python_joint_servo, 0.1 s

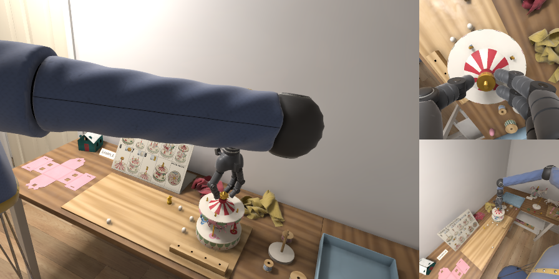R joints 84 46 -101 95 -76 -6 157, 774 -324 977, -1 0 -100, 95 -31 0, 34, tips 0 -36 176, 15 18 178, -15 23 178. Torso joints 896. Base. Camera 17 -803 1645, 71 54 -45, 65 -76 10
arm.servo_j([1.469, 0.803, -1.762, 1.656, -1.320, -0.098, 2.739])
arm.gripper.move(0.034)
arm.move_thumb(0.000, -0.036, 0.176)
arm.move_index(0.015, 0.018, 0.178)
arm.move_middle(-0.015, 0.023, 0.178)
torso.move(0.896)
base.move(0.000, 0.000, 0.000)

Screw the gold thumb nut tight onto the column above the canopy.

arm.servo_j([1.470, 0.802, -1.762, 1.655, -1.320, -0.097, 2.738])
arm.gripper.move(0.048)
arm.move_thumb(0.000, -0.037, 0.176)
arm.move_index(0.015, 0.034, 0.177)
arm.move_middle(-0.015, 0.031, 0.178)
